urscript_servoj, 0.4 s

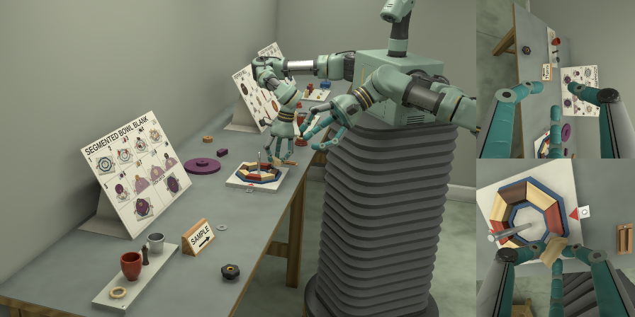R joints 85 40 -102 134 -145 99 57, 389 -152 71, 18 1 -98, -97 -15 -18, 24, tips 0 -26 147, 14 11 144, -12 11 144. L joints 103 79 -84 129 -137 74 36, 524 351 341, 81 -11 -57, 58 6 81, 45, tips 0 30 146, 26 -16 147, -26 -16 147. Torso joints 361. Base. Camera 1123 1477 778, -31 -88 -37, -94 33 1
servoj([1.4761, 0.7045, -1.7765, 2.3340, -2.5266, 1.7259, 0.9978]) # right
rq_move(212) # right
set_thumb([0.000, -0.026, 0.147]) # right
set_index([0.014, 0.011, 0.144]) # right
set_middle([-0.012, 0.011, 0.144]) # right
servoj([1.7912, 1.3759, -1.4662, 2.2441, -2.3832, 1.2942, 0.6291]) # left
rq_move(174) # left
set_thumb([0.000, 0.030, 0.146]) # left
set_index([0.026, -0.016, 0.147]) # left
set_middle([-0.026, -0.016, 0.147]) # left
set_torso([0.361])
set_base([0.000, 0.000, 0.0000])

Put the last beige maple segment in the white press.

servoj([1.4425, 0.6931, -1.7914, 2.3045, -2.5655, 1.7120, 1.0134]) # right
rq_move(239) # right
set_thumb([0.000, -0.016, 0.143]) # right
set_index([0.010, 0.006, 0.142]) # right
set_middle([-0.009, 0.004, 0.142]) # right
set_middle([-0.027, -0.016, 0.147]) # left
set_base([0.000, 0.000, 0.0004])
